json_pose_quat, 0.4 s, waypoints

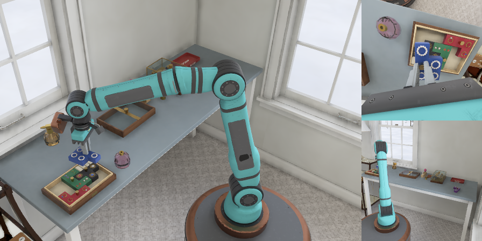R 336 624 901, 0 0 -100, -77 64 0, 13. Base. Camera -862 846 1956, 70 -38 -61, -46 -89 2
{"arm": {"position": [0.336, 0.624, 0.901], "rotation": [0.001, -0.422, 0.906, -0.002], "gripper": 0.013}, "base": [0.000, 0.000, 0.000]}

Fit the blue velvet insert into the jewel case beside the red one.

{"arm": {"position": [0.290, 0.729, 0.861], "rotation": [-0.001, -0.348, 0.938, 0.000], "gripper": 0.000}, "base": [0.000, -0.001, 0.000]}
